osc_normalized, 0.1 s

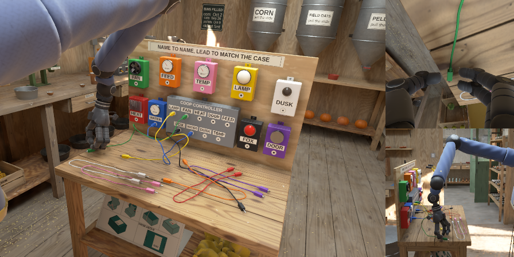R 632 198 22, -26 8 -96, -26 -96 -1, 33, tips 0 -29 158, 15 27 160, -15 27 160. Base. Camera -6 -683 542, 80 48 -37, 54 -84 8

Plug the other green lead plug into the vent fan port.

[0.002, -0.003, -0.025, 0.000, 0.000, 0.000, 0.70, 0.000, 0.000, 0.000, 0.000, 0.000, 0.000, 0.000, 0.000, 0.000, 0.000, 0.000, 0.000]
